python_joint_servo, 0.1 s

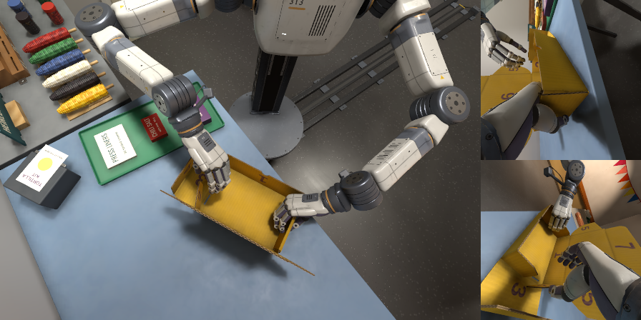R joints 62 71 -57 120 72 -53 -15, 542 -264 917, 39 -15 -91, 54 83 10, 52, tips 15 13 125, 21 80 126, 4 81 126, -13 81 122, -27 83 109. L joints 74 21 -82 74 102 -42 -88, 653 -49 825, 57 -26 -78, 40 91 -1, 11, tips 15 -35 124, 21 -62 125, 4 -60 126, -13 -65 121, -27 -60 109. Torso joints 587. Base. Camera 735 -216 1537, -36 5 -93, 1 100 5
right.servo_j([1.081, 1.245, -0.996, 2.093, 1.249, -0.929, -0.258])
right.gripper.move(0.052)
right.move_thumb(0.015, 0.013, 0.125)
right.move_index(0.021, 0.080, 0.126)
right.move_middle(0.004, 0.081, 0.126)
right.move_ring(-0.013, 0.081, 0.122)
right.move_little(-0.027, 0.083, 0.109)
left.servo_j([1.291, 0.374, -1.423, 1.289, 1.785, -0.733, -1.537])
left.gripper.move(0.011)
left.move_thumb(0.015, -0.035, 0.124)
left.move_index(0.021, -0.062, 0.125)
left.move_middle(0.004, -0.060, 0.126)
left.move_ring(-0.013, -0.065, 0.121)
left.move_little(-0.027, -0.060, 0.109)
torso.move(0.587)
base.move(0.000, 0.000, 0.000)

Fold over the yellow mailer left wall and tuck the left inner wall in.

right.servo_j([1.061, 1.250, -1.003, 2.079, 1.236, -0.884, -0.310])
right.move_little(-0.027, 0.082, 0.109)
left.servo_j([1.283, 0.374, -1.422, 1.287, 1.784, -0.726, -1.547])
left.gripper.move(0.010)
left.move_thumb(0.016, -0.035, 0.124)
left.move_middle(0.004, -0.059, 0.125)
left.move_little(-0.027, -0.059, 0.109)
